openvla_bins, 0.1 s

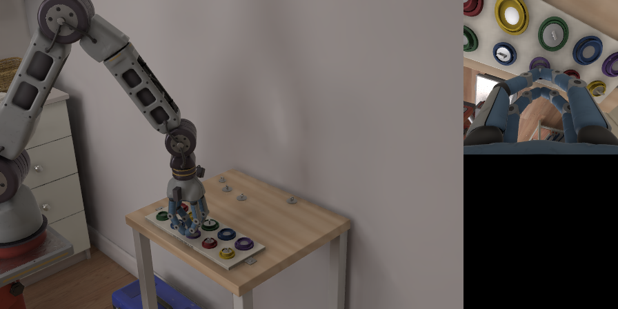R -110 188 1518, 5 91 41, 91 13 -39, 0, tips 18 -7 145, 18 6 145, -18 4 145, -18 -5 145. Base. Camera 1634, -5 -91 -41

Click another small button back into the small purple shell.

128 128 128 128 128 128 0 127 124 132 128 134 135 128 134 135 128 122 134 128 128 128
